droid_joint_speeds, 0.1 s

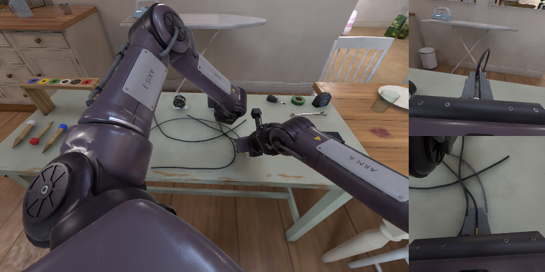R joints 88 -15 -105 62 -38 -5 -76, 514 301 32, 28 57 -78, 90 -44 0, 4. L joints -65 142 20 89 -55 -58 -162, 620 534 110, 62 76 -17, 77 -63 0, 7. Torso joints 616. Camera 110 63 548, 46 51 -72, 74 -67 0

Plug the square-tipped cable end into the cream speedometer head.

[0.00, 0.00, 0.00, 0.00, 0.00, 0.00, 0.00, 1.00, 0.00, 0.00, 0.00, 0.00, 0.00, 0.00, 0.00, 1.00, 0.000]
